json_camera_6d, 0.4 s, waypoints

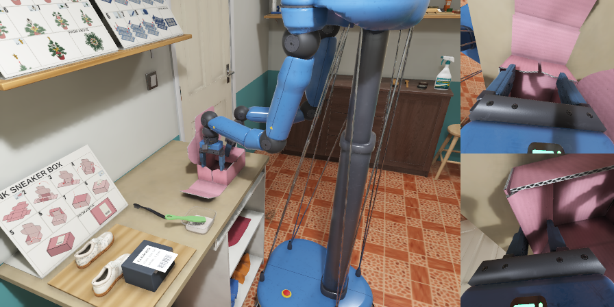R -9 -7 1635, -28 82 50, -41 37 -84, 38. L -80 56 1462, 4 89 45, -92 -15 37, 83. Base. Camera 807, -3 -89 -46
{"right": {"position": [-0.009, -0.007, 1.635], "rotation": [0.868, 0.440, -0.232, -0.409, 0.367, -0.836], "gripper": 0.038}, "left": {"position": [-0.080, 0.056, 1.462], "rotation": [-0.401, 0.427, -0.810, -0.915, -0.152, 0.373], "gripper": 0.083}, "base": [0.000, 0.000, 0.000]}

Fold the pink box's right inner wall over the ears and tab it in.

{"right": {"position": [-0.013, -0.003, 1.638], "rotation": [0.849, 0.491, -0.197, -0.430, 0.424, -0.797], "gripper": 0.038}, "left": {"position": [-0.079, 0.061, 1.464], "rotation": [-0.400, 0.428, -0.810, -0.916, -0.149, 0.374], "gripper": 0.083}, "base": [0.000, 0.000, 0.000]}
